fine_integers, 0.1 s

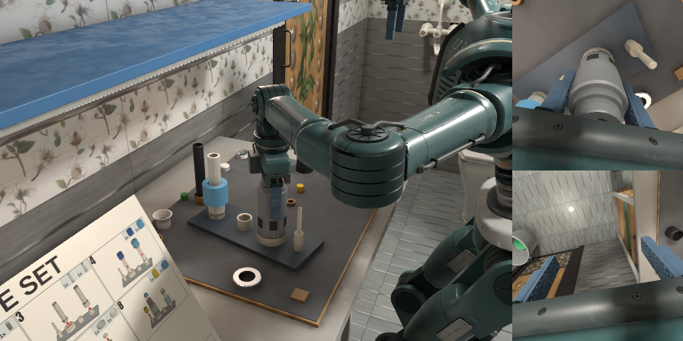R 309 -298 1191, 0 0 -100, 0 100 0, 110. L 393 308 954, 0 0 -100, -58 82 0, 59. Base. Camera 68 1016 1427, 40 -79 -46, -89 -45 -1
30855,-29795,119051,6,31412,7,11000,39294,30785,95427,-9509,29926,-32,5881,0,0,0

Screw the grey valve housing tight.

30910,-29772,119070,2,31415,2,11000,39409,30820,95337,-2130,31420,-47,5385,5,-2,0
